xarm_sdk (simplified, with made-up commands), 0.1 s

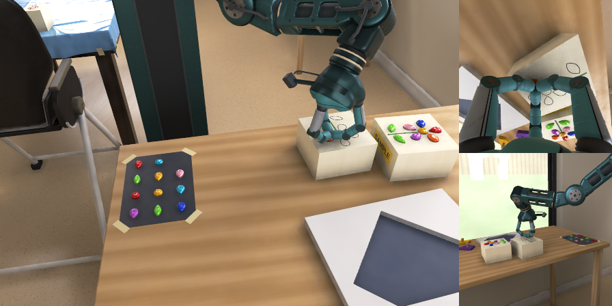R 510 266 837, 0 0 -100, -39 92 0, 3, tips 0 -11 134, 9 5 135, -8 5 135. Base. Camera 1018 -75 1299, -74 18 -64, 28 96 -5
arm.set_servo_cartesian([509.7, 265.6, 837.5, 179.9, -0.3, -157.2])
arm.set_gripper_position(20)
arm.move_thumb(0.0, -10.6, 134.5)
arm.move_index(8.8, 5.1, 134.8)
arm.move_middle(-8.0, 4.6, 134.9)
base.move(0.0, 0.0, 0.0)

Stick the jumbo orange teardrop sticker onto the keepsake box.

arm.set_servo_cartesian([508.8, 265.1, 829.4, 179.9, -0.3, -157.2])
arm.set_gripper_position(0)
arm.move_thumb(0.0, -7.6, 134.5)
arm.move_index(4.8, 3.1, 132.8)
arm.move_middle(-4.0, 2.6, 132.9)
base.move(0.1, 0.0, 0.0)
